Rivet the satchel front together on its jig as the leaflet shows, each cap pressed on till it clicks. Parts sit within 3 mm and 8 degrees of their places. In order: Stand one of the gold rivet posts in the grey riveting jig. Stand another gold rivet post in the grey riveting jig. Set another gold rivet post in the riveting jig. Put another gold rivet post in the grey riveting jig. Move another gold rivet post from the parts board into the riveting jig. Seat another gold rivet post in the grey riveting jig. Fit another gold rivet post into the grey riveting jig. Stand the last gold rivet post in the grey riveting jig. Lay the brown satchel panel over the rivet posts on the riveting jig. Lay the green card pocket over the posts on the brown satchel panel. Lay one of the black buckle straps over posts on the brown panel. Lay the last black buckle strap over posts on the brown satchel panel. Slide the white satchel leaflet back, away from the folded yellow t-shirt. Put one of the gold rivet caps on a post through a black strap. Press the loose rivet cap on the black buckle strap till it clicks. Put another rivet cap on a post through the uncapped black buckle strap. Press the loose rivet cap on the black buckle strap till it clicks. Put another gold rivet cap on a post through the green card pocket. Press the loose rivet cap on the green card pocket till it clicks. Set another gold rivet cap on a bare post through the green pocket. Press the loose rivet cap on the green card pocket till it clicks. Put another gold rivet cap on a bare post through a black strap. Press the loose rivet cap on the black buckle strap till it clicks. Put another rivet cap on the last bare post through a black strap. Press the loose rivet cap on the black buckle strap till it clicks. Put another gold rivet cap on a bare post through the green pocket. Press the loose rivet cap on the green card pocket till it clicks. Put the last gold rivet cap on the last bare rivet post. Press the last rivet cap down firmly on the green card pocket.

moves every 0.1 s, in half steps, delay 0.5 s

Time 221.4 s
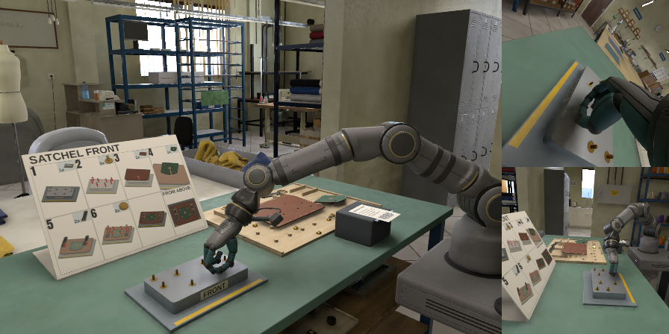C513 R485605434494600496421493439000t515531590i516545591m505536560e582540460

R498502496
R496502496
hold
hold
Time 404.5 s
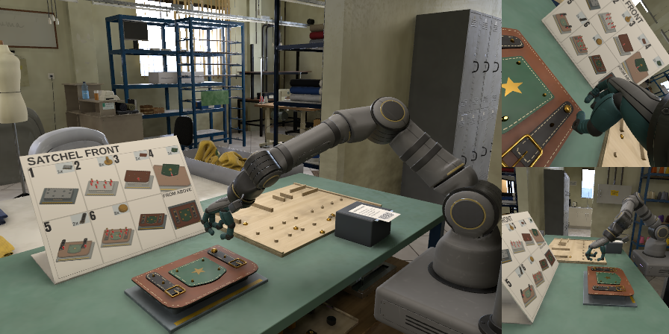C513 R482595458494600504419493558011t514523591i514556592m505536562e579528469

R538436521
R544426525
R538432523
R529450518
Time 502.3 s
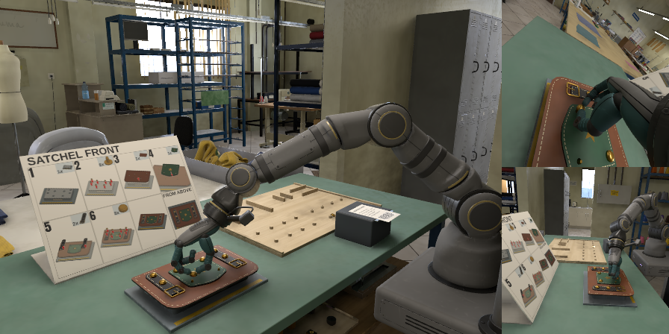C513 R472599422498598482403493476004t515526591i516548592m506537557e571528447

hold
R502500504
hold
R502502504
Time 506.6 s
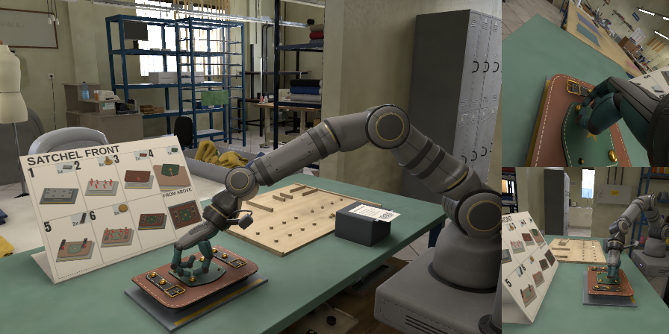C513 R472602423498598482403493476000t515531590i516547591m505536562e570529447

hold
Rt499497502
hold
Rt500499501i500499500
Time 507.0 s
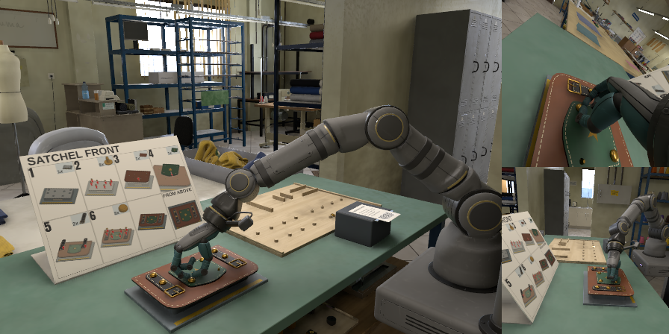C513 R472602423497598482403493476000t515533590i516547592m505536563e570530447

R502510502t500502500i500497499m500500498
Rt500504499i500495498m500500497
R502506502t500503499i500497498m500500498
R502498502t500497501i500502500m500499500
R502482506t499490503i498509502m500500502
R501464514t499488504i498511502
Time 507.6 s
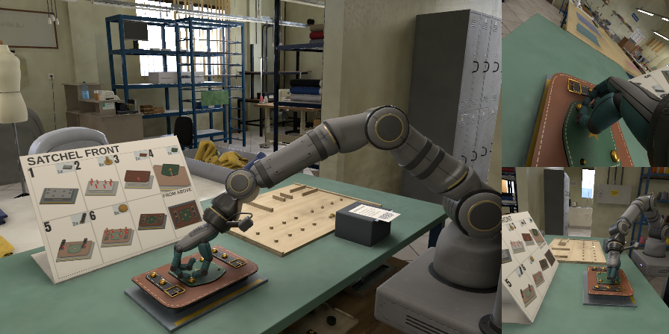C513 R472603423497598482403492476000t515532589i516547591m505536563e570530447

R502456522t500491502
R502462522t500496500
R501474518
hold
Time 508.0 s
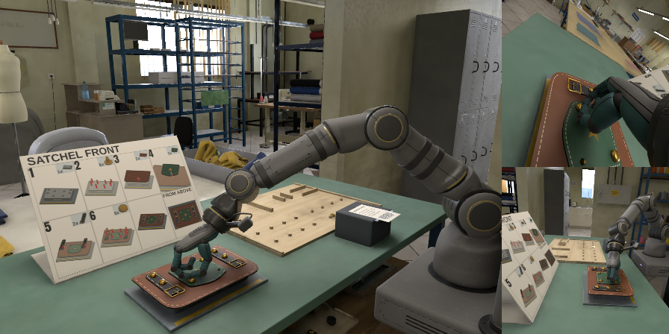C513 R472603423497598482403493476000t515534588i516545589m505536560e570530447

hold
hold
R511480513e514486497
R526462528498502500500
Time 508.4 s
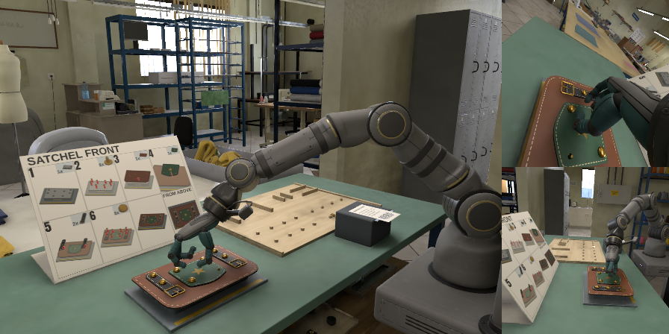C513 R472596426497598482403493476011t514523591i514556591m505536562e572528448

R550458557496510502500
R572470577492518503500
R585484594490524503500
R591494598488526503500
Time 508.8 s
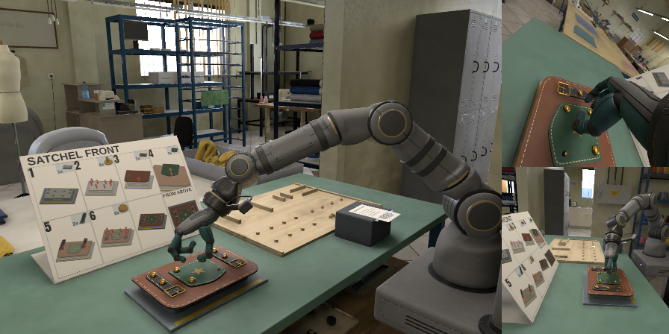C513 R472595427498598482403493476011t514522590i514556591m505536562e572527448

R591500600488526503500
R591500600488526503500
R591500600488526503500
R591500600488526503500
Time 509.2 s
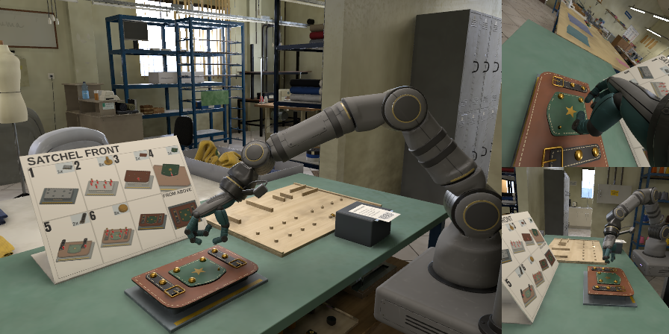C513 R481589437495598479402491483011t514522590i514556591m505536562e580520451

R591502600488528503500
R591502600488528503500
R591500600488528503500
R591500600488526503500
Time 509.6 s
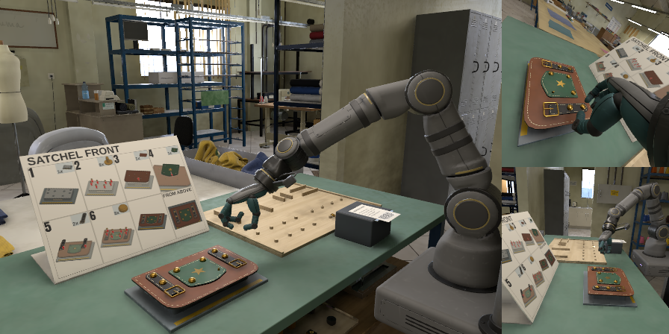C513 R497589454488596473401488500011t514522590i514556591m505536562e595513455

R591500600488526503500
R591502600488526503500
R591500598488528503500
R591500598488528503500
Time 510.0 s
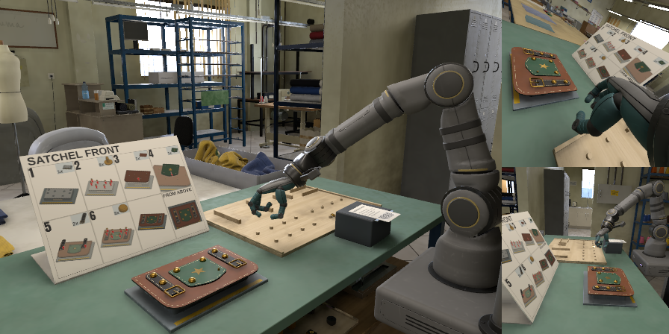C513 R513589471481593469403486518011t514522590i514556591m505536562e606509454

R591500598488528503500
R589502598488526503500
R589502598488526503500
R591502598490526503500
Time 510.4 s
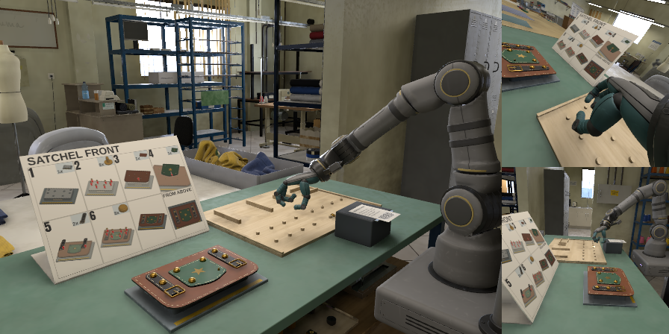C513 R531589491472590466408485537011t514522590i514556591m505536562e613507453

R591502598490528503500
R589504596490528503500
R581520588490524503500
R570542577492518503500
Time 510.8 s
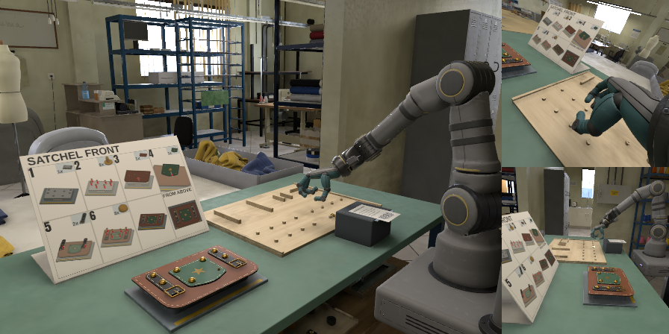C513 R545589506465587465415487551011t514522590i514556591m505536562e614507455

R550566557494512502500
R533578536498506500500
R520570521
R511554511
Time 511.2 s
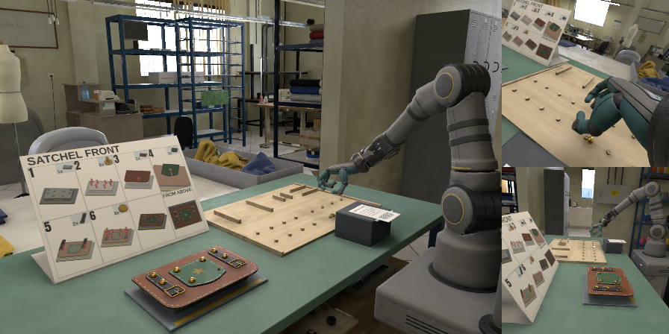C513 R561589523458584466425489565011t514522590i514556591m505536562e616509461

R504530506
hold
hold
hold
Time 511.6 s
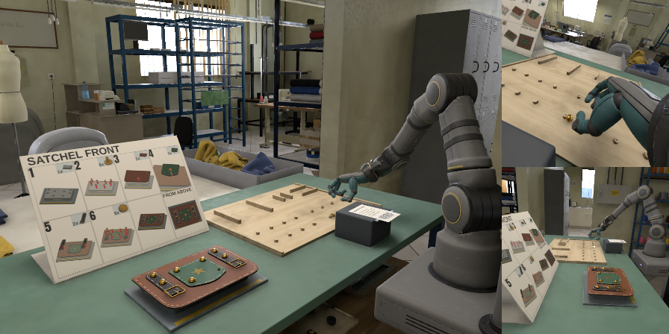C513 R570602533454582466430490570011t514522590i514556591m505536562e617515475

hold
hold
hold
hold
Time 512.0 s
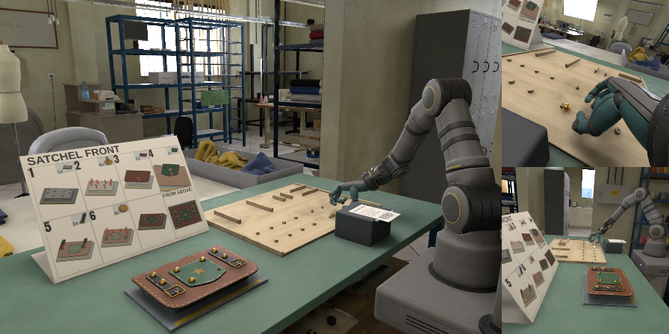C513 R570606534455582466430490570011t514522590i514556591m505536562e617517477

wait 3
R489506493
R479512485
R470520478
R470524478
R479520483
R487514489
hold
hold
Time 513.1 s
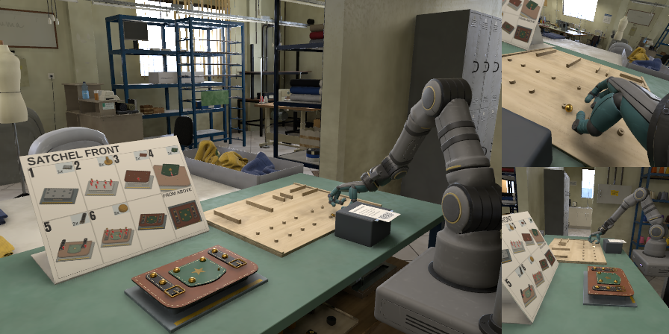C513 R569607533455583466430490570011t514522590i514556591m505536562e616517477

R498500500
hold
hold
R500500502t500505500i500495500
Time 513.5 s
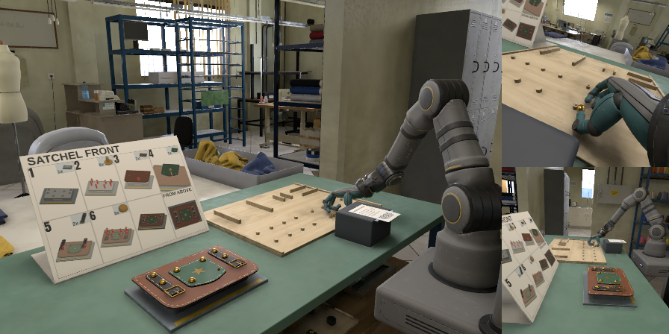C513 R565610529455583466430490570011t514522590i514556591m505536562e615517478

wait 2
Ri500495500
Rt500501500
Rt500501500i500497500
R500500500t500499499i500499499
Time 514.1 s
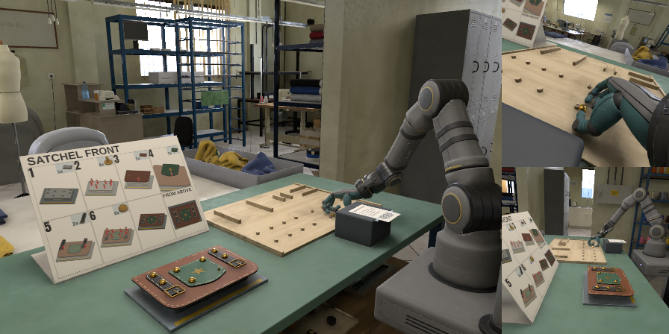C513 R564611529455583466430490570010t514523590i514555591m505536562e615517478

Rt501502498i501497498m500500498
Rm500500497
Rt501503499i501496499
Rm500500497
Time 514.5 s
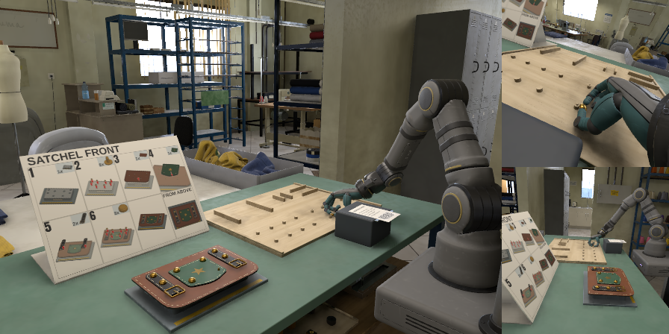C513 R564611529455583466430490570003t514527591i515550592m506536562e615517478

hold
R500496500t500503499i500496498m500500497
R500492500
R500484500
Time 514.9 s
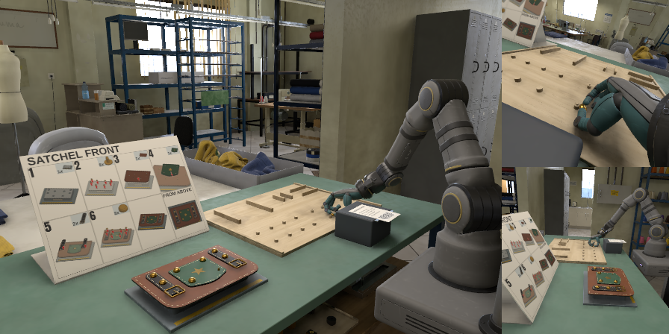C513 R564611529455583466430490570003t515527590i516549591m506537560e615517478

R500478502m500501498
R502478502
R502482502
R500488502
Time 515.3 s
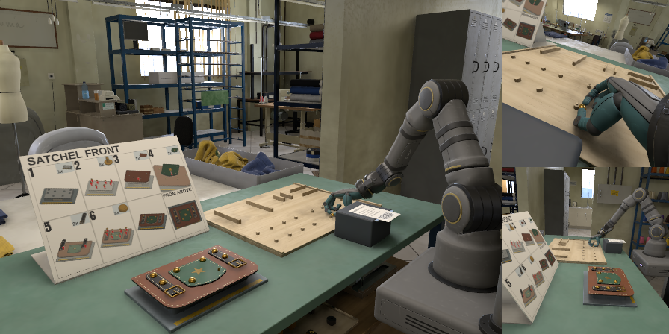C513 R564611529455582466430490570003t515527590i516549592m506537557e615517478

hold
hold
hold
hold
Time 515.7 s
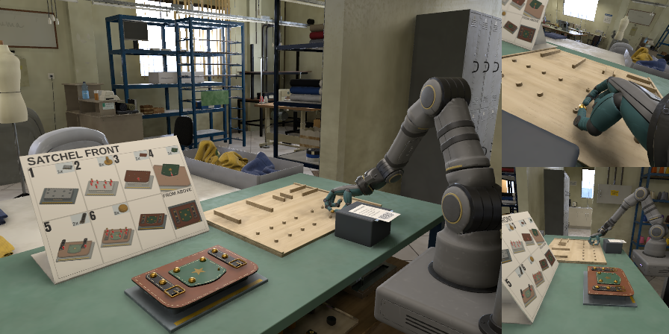C513 R565607529455583466430490570003t515527590i515549592m506537555e615516476

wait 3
R496476494
R491450489
R480420475502498500500
R467410462502494500500
R448428440508486497500
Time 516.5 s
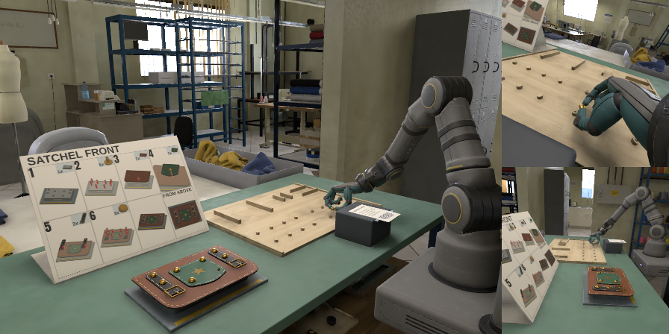C513 R565606530455583466430490570003t515527590i515549592m506538554e616515475

R430456419512478495500
R419482406516472495500t499503500i501495497
R415494400518470495500
R415498400518470495500
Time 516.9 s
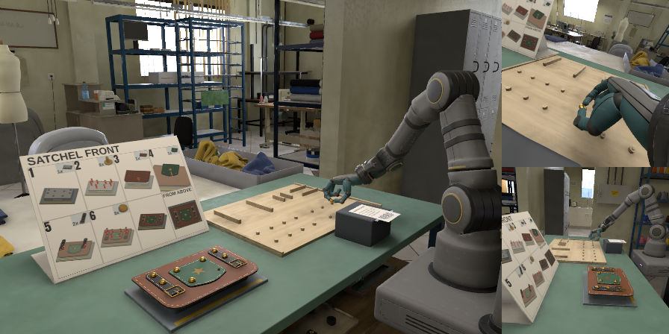C513 R562594526455583467429489570003t515527590i515549592m506538554e616511466

R414498398518470495500
R414498398518470495500
R415498400518470495500
R415498400518470495500
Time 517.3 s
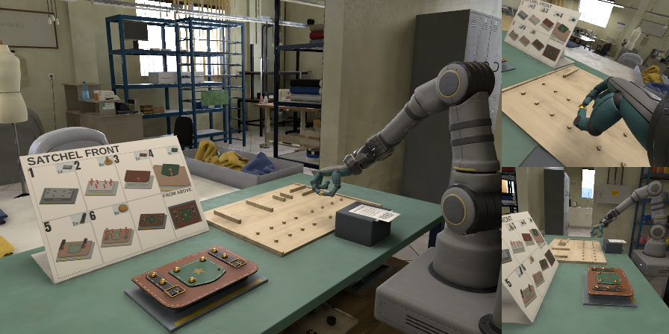C513 R550589512462586468420487559003t515527590i515549592m506538554e615508457

R415498400518470495500
R414498398518470495500
R415498400518470495500
R415498400518470495500
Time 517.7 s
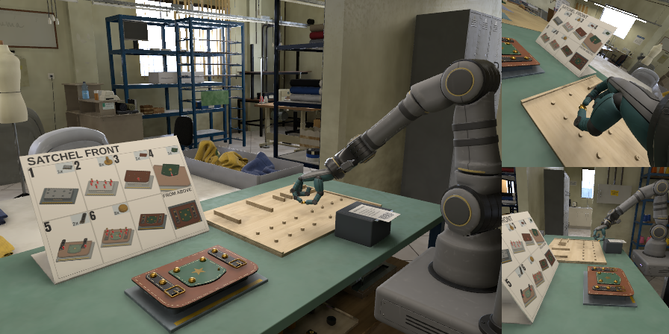C513 R535589494471591472411484542003t514527590i515549592m506538554e614507450

R415498400518470495500
R414498398518470497500
R414498398516470497500
R414498398518470497500
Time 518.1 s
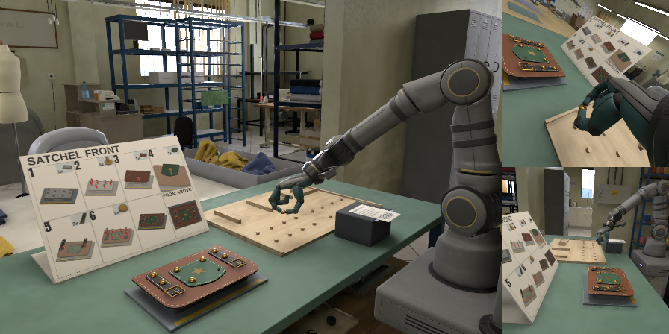C513 R520589476479595478404484522003t514527590i515549592m506538554e612507449

R415498400518470495500
R417500400518472495500
R421506403518474495500
R432528417514480497500
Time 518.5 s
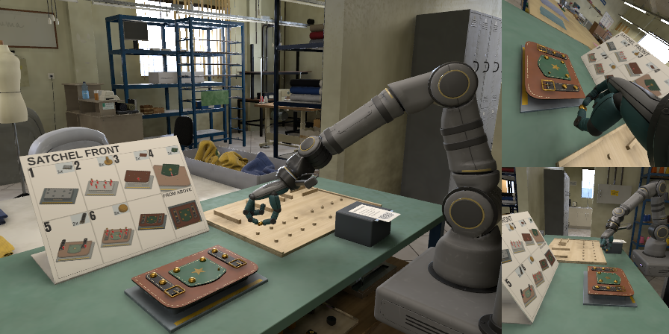C513 R505589458486598485401486502003t514527590i515549592m506538554e605508451

R447550436508486499500
R467556462
R482546479
R493526492
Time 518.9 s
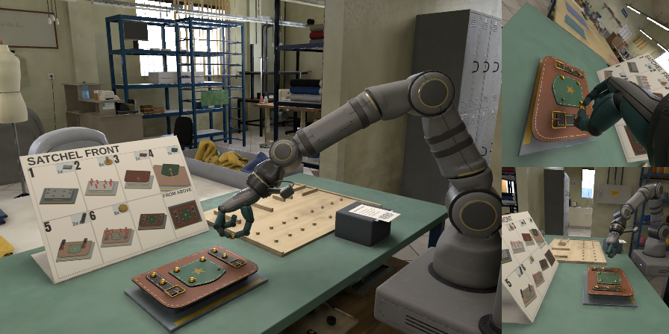C513 R490589440492599494402491483003t514527591i515549592m506538554e592513450

R498510498500500500500
hold
hold
hold
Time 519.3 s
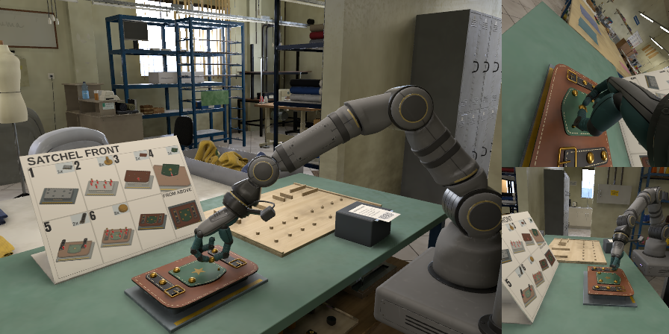C513 R481597429493600498404493474003t514527591i515549592m506538554e580519446

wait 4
R502498504
hold
hold
hold
R500506502
R500512504
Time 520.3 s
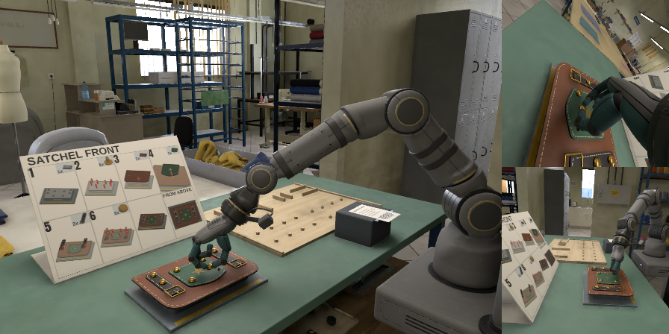C513 R480599428493600498404493474003t514527591i515549592m506538554e578521445

R500518504
R500518504
R500514502
R500508502
hold
